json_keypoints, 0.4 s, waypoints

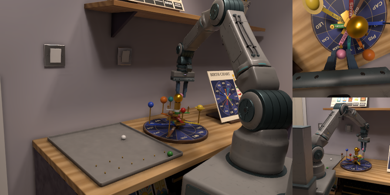R 543 -320 170, 0 0 -100, 56 83 0, 24. Base. Camera -127 721 423, 64 -74 -22, -75 -66 6
{"arm": {"points": [543.7, -320.4, 289.6, 531.0, -338.1, 169.5, 555.8, -301.6, 169.6]}, "base": [0.0, 0.0, 0.000]}

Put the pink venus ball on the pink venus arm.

{"arm": {"points": [543.3, -320.3, 286.8, 537.1, -329.0, 166.8, 549.2, -311.3, 166.8]}}
